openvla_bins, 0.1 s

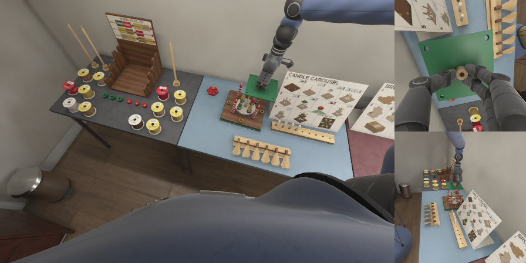R 349 -255 883, -2 52 85, -54 71 -45, 12, tips 0 -18 176, 15 18 178, -15 14 177. Base. Camera 930, 0 -48 -88

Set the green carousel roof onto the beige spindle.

121 124 135 128 128 129 0 128 128 128 128 128 128 128 128 128 128 128 128
